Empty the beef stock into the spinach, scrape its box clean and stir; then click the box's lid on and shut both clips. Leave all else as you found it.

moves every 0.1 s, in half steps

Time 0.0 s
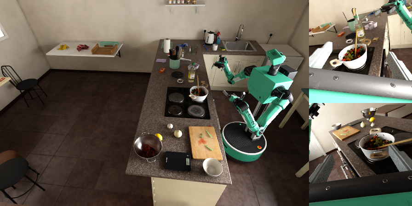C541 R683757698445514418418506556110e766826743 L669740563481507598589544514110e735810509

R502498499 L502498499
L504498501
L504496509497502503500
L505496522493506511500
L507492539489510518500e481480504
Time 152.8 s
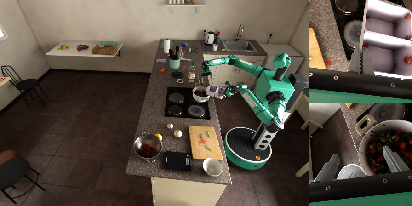C541 R642767643498561421413537531098e732740722 L646743558445572543554492584002e716736456

R487526433509472523500
R485524435509474523500
R485526435511474523500
R487526435511472523500
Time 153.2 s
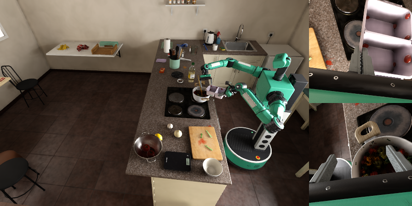C541 R638773629503567426403520515100e723741711 L646743558445572543554492584002e716736456

R487526433511472523500
R485526435511472523500
R485524435511474523500e467500430
R488522439509476521500e471500433
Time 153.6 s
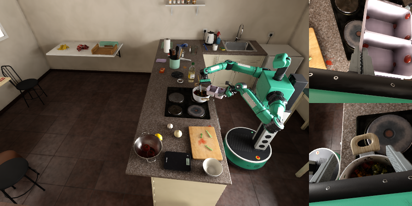C541 R635779615506573432400504496100e716742698 L646743558445572543554492584002e716736456

R494512466505486514500e483500459
hold
R503498505500500500500
hold
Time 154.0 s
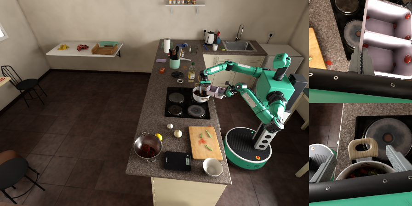C541 R634780612506575434400501491100e714742693 L646743558445572543554492584002e716736456

hold
hold
hold
hold
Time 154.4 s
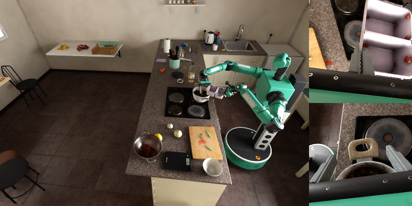C541 R634780612506575434400501491100e714742693 L646743558445572543554492584002e716736456

hold
R504514493500500502508
R504530484
R505540481
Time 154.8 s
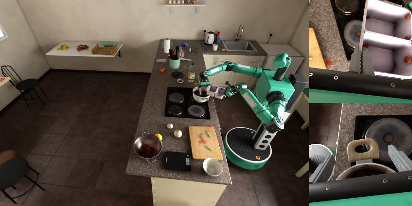C541 R634783610506575434400500491108e713743692 L646743558445572543554492584002e716736456

R504538483
R505538481
R506538483
R506538483500500500500
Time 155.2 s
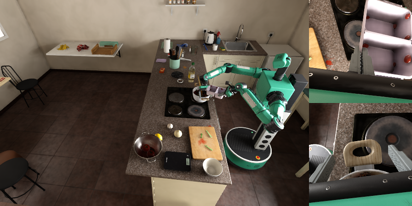C541 R635793605506575434400500491108e712748691 L646743558445572543554492584002e716736456

R504534484
R503522488
hold
hold
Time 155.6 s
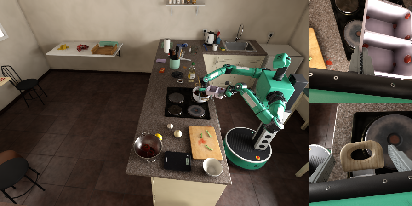C541 R635797603506575434400500491108e712751689 L646743558445572543554492584002e716736456

R505496503500500500462
hold
hold
hold
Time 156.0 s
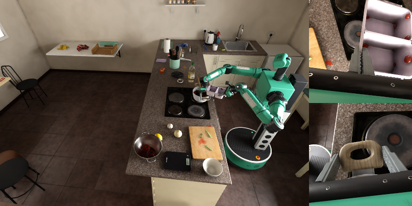C541 R635797603506575434400500491083e712751689 L646743558445572543554492584002e716736456

hold
hold
R500498502500502500500
R489498503500508500500
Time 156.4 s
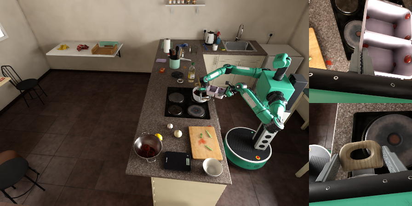C541 R635797603505575434400500492083e712751689 L646743558445572543554492584002e716736456

R476498505500516500500
R470498505500520500500
R468498507500520500500
R469498507500518500500
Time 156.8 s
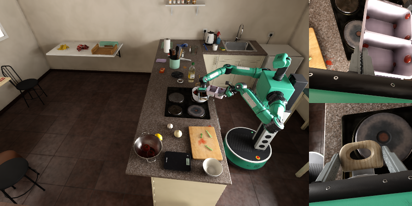C541 R628797604496575434400500506083e711750688 L646743558445572543554492584002e716736456

R469498509500520500500
R471498509500520500500
R471498509500520500500
R471498509500518500500
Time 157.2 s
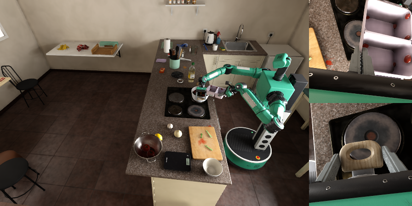C541 R621797606487575435402500520083e711750687 L646743558445572543554492584002e716736456

R471498509500520500500
R471498511500520500500
R470498513500520502500
R472498516500518502500
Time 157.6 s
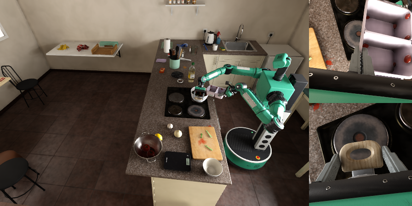C541 R614797608477575438406500535083e710749685 L646743558445572543554492584002e716736456

R472498516500518500500
R472498516500518500500
R474498512500518500500
R486498509500512500500
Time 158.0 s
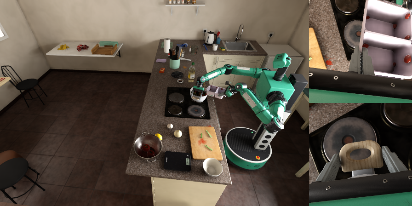C541 R608797610469575441411500546083e710748683 L646743558445572543554492584002e716736456

hold
hold
R503498503
hold
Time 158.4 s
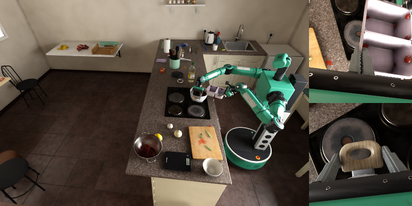C541 R608797610469575441412500547083e710748683 L646743558445572543554492584002e716736456

hold
hold
hold
R503498503500500500521
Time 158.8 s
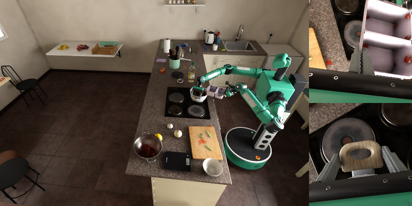C541 R608797610469575441412500547084e710748683 L646743558445572543554492584002e716736456

hold
hold
hold
hold
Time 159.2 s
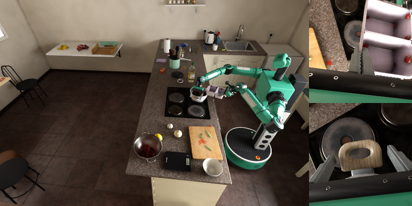C541 R608797611469575441412500547104e710748683 L646743558445572543554492584002e716736456

R508474508
R514442520e508466516
R522418530500500502500e513448530
R526414535500502502500e518450537
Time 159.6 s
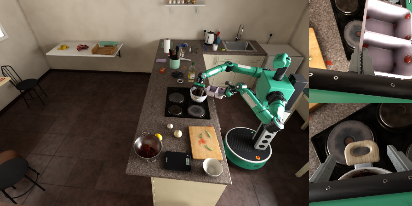C541 R610785615468575442412500548104e712741687 L646743558445572543554492584002e716736456

R535420541500506502500
R544426548498508501500
R554434556498512501500
R563440563497516503500
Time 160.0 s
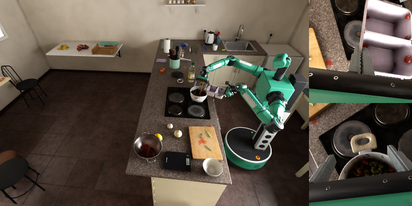C541 R619771625463573443416499554104e720730702 L646743558445572543554492584002e716736456

R567444563495518503500
R569446564495518503500
R569450564497518503500
R570454566497518503500e577456566
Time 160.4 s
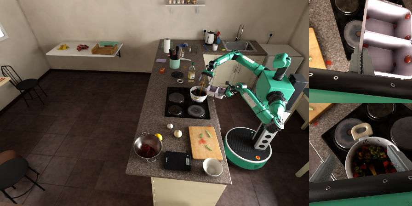C541 R633760638453571447424498565104e734720719 L646743558445572543554492584002e716736456

R574460569495518503500e582460563
R573464571495518503500
R575472574495520503500
R575476574497520503460
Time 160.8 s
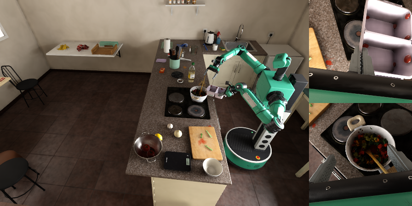C541 R648754653443567452435498576104e753713732 L646743558445572543554492584002e716736456

R575482574497520503500
R575486572497520503500
R575490572495520503500e594502543
R577490574495520503500
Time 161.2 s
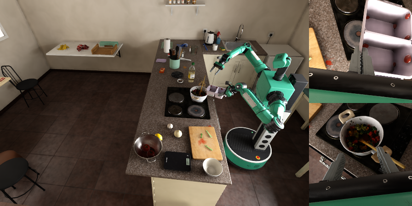C541 R663751668435564459446499584064e774712742 L646743558445572543554492584002e716736456

R577490574497520503500
R575492574497520503500
R553494552498514501500
R525498525
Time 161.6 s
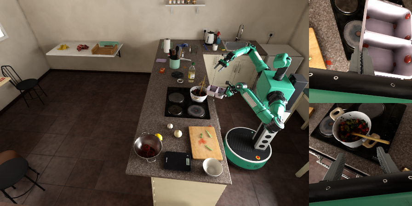C541 R676749681429562466457500590064e793718750 L646743558445572543554492584002e716736456

hold
hold
hold
hold
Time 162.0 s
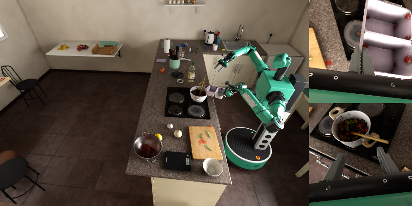C541 R676750681430562466457500590064e794719750 L646743558445572543554492584002e716736456

hold
R504496501
hold
hold
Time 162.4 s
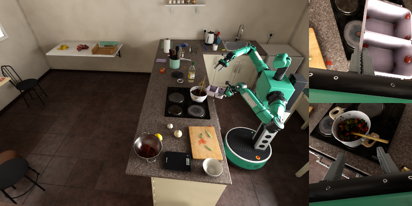C541 R676749681430562466457500590064e794719750 L646743558445572543554492584002e716736456

hold
hold
hold
hold
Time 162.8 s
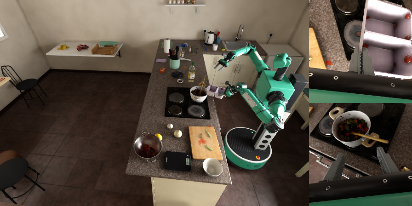C541 R676749681430562466457500590064e794719750 L646743558445572543554492584002e716736456

L502496500
R502490500e499486498 L502488500e498490501
R504476501e499472498 L504474499e498476501
R504460499e498460500 L504462499e498462501
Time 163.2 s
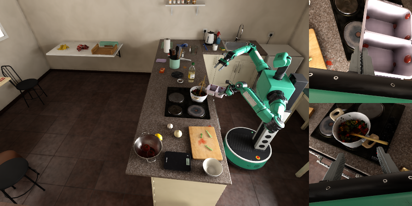C541 R676746681430562466457500590064e794716750 L646740558445572543554492584002e716734456

R504452499e496454499 L504452499e498456501
R502442500e497450497 L502442500e495452505
R502446500e496454499 L502446500e495454505
R502452500e496456499 L502452500e497456503
